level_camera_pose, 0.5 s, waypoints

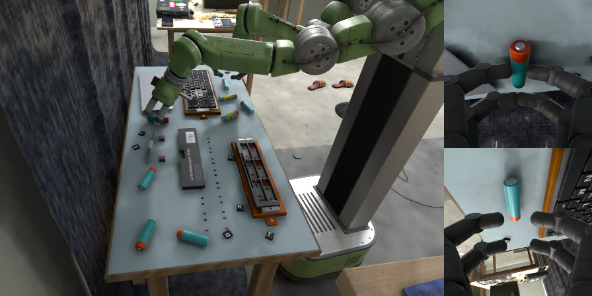R 47 475 1006, -20 89 40, -98 -17 -11, 28, tips 18 -22 131, 18 21 131, -18 21 131, -18 -22 131. L -177 508 749, -47 88 7, -14 0 -99, 12, tips 18 15 131, 18 -13 131, -18 -6 129, -18 6 129. Base. Camera 522, 4 63 77, 100 -7 0
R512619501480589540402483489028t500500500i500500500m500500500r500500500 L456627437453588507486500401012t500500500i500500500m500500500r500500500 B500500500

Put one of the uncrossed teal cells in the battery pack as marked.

L461614432453588501497500400000t500495498i500508496m500505498r500495498
